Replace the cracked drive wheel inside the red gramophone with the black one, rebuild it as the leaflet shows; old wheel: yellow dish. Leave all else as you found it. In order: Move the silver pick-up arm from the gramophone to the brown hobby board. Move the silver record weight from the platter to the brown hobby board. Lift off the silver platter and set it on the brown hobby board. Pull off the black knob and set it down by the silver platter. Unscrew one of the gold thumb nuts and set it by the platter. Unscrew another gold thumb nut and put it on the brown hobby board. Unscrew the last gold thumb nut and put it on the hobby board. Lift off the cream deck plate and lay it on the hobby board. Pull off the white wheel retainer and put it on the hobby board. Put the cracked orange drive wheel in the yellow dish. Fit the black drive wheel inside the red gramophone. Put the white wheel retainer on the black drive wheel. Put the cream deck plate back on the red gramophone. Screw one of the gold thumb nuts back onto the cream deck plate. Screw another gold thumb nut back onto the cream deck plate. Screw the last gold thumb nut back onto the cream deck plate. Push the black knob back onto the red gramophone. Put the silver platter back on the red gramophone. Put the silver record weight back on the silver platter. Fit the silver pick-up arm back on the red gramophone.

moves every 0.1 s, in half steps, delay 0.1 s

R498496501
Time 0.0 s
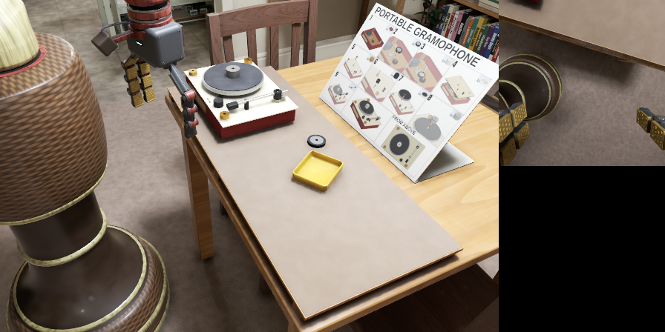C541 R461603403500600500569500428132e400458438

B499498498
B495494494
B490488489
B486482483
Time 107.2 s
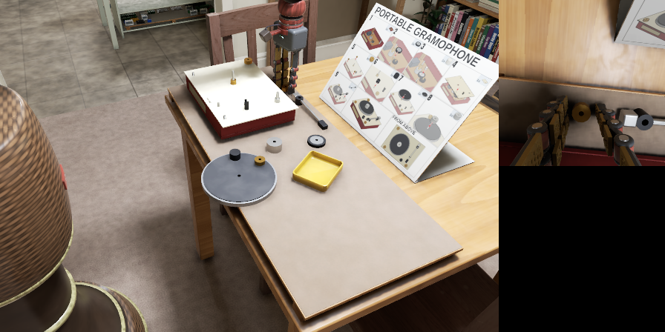C541 R526650518500600500555500417037e447540460

hold
R497478497
R497460497502502499500
R494448500502512499500
R488452501500526500500
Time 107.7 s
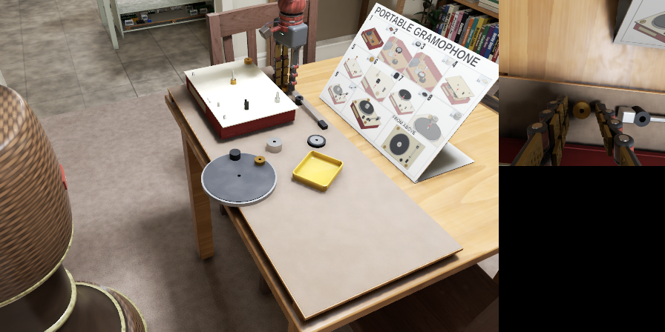C541 R526647518500600500555500417037e447537459

R474454511500546500500
R458454522500564500500
R442454530500580500500
R433456535499588502500
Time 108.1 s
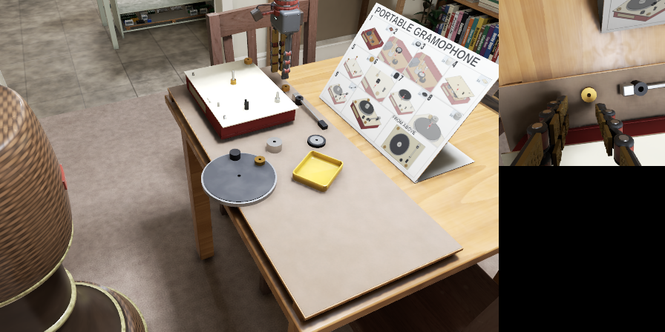C541 R521638521500600501526500403037e443527460

R431460535499592502500
R431464535501590502500
R436468532500580500500
R447474525500568500500
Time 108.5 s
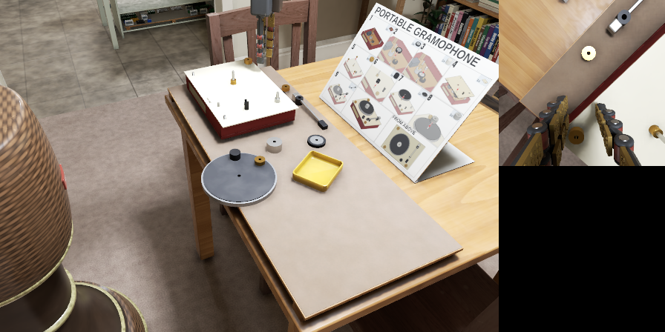C541 R506630529500600500462500408037e435517464

R460482519501550502500
R476488511501532502500
R486492504501516502500
hold
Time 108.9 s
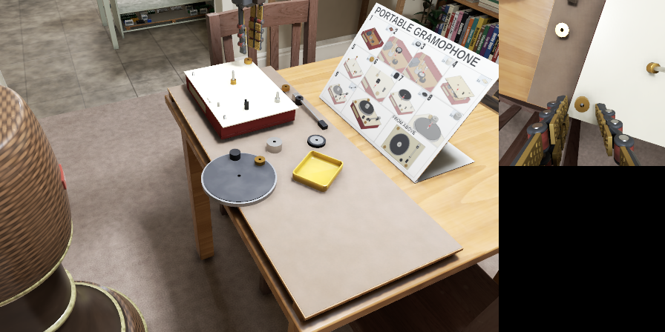C541 R498626534500600500430500429037e430512466

hold
hold
hold
R499510498
R499526498
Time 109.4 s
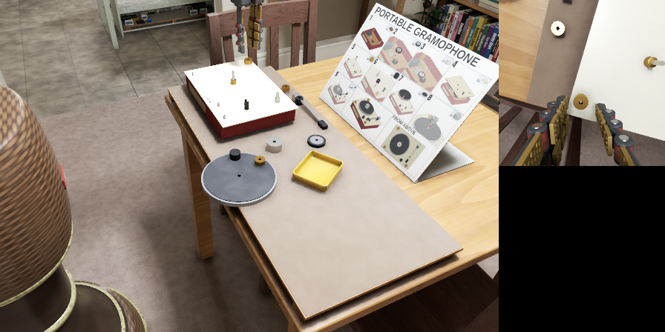C541 R497626534500600500428500431037e430512466

R499534498
R501528498
R499524498
R497520497
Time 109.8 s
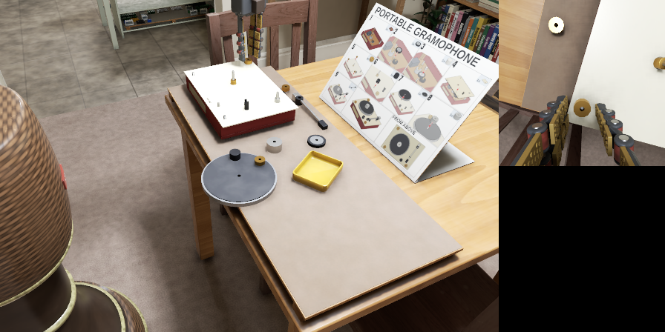C541 R498633534500600500428500431037e431516467

R497512497
hold
R499496496
R499496496500500500479
hold
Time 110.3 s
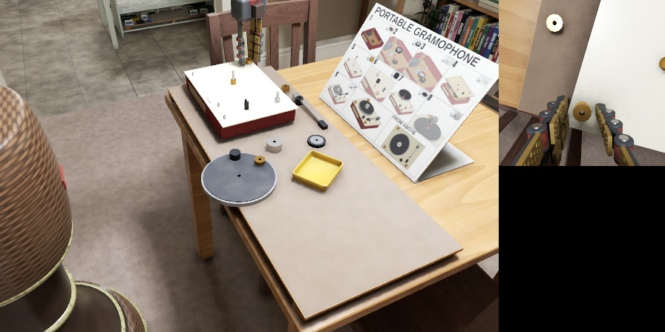C541 R497636534500600500428500431037e432518467

hold
hold
R497494497
hold
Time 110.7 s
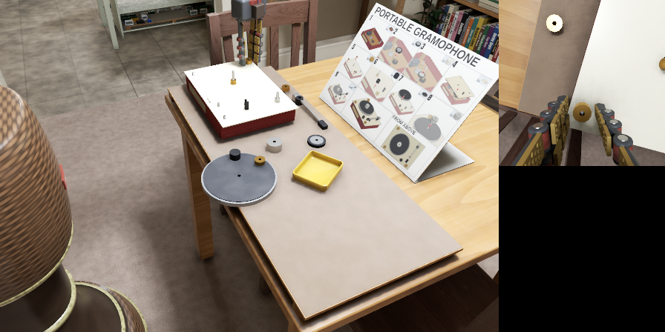C541 R497636534500600500428500431032e432518467

hold
hold
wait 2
R499496496500500500490
R499496496500492500500
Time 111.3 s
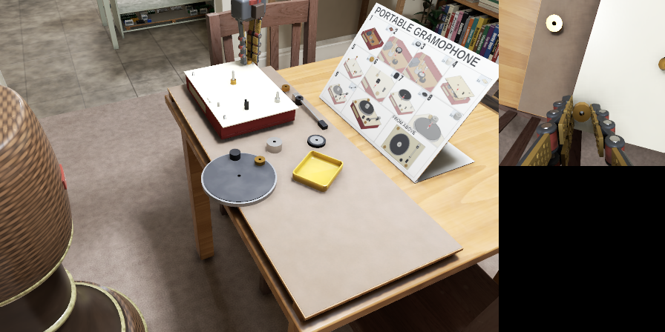C541 R497636534500600500428500431023e432518467

R499496496500450500500
R499496498502406499500
R499496498502384499500
R499496498502380499500
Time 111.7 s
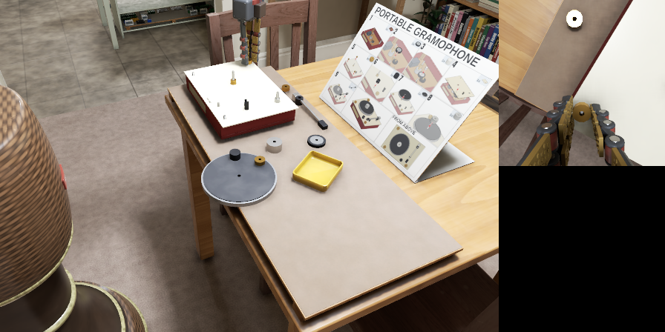C541 R497636534500600500456500410022e432518467

R499496498502378499500
R498496499502378499500
R498496499502378499500
R498496499502380499500
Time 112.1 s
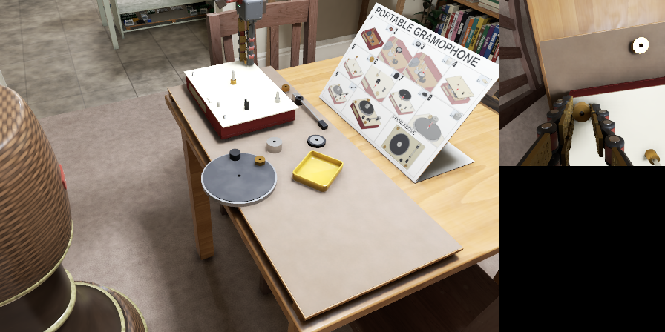C541 R497636534500600500552500415022e432518468

R499496498502380499500
R499496498502378499500
R499496498502378499500
R498496499502378499500
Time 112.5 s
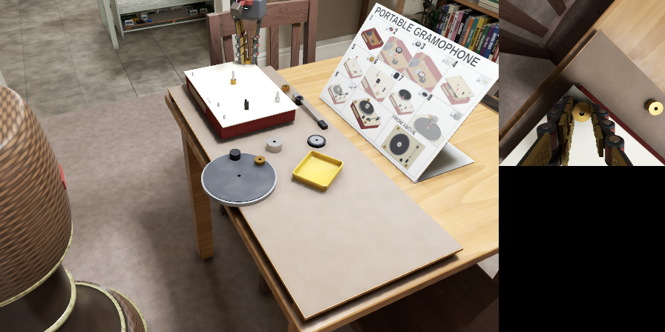C541 R497636534500600500597500476022e432518468

R498496499502380499500
R498496499500380500500
R498496499500378500500
R498496499502378499500
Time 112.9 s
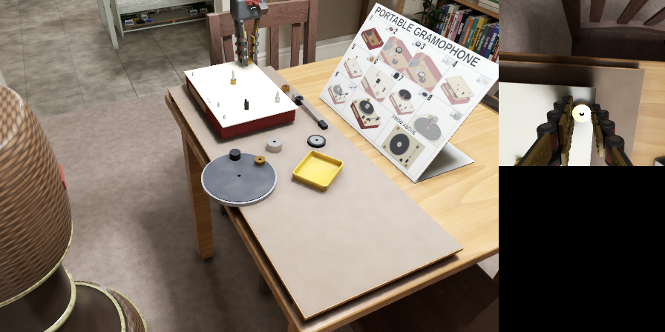C541 R497636534500600500580500560022e431518468

R498496499502378501500
R499496498501378502500
R499496496500380500500
R498496499502388499510
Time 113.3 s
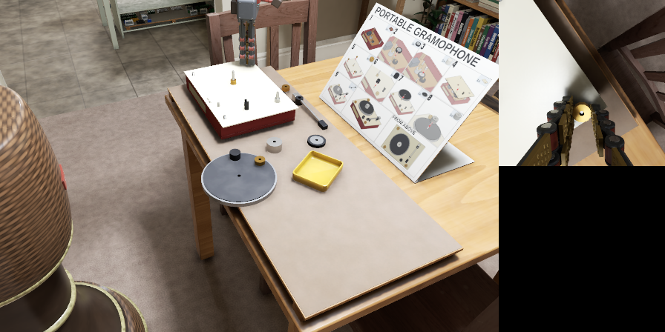C541 R497636534500600500502500600022e432518468

R498496499502428499509
R498496499502472499500
hold
hold
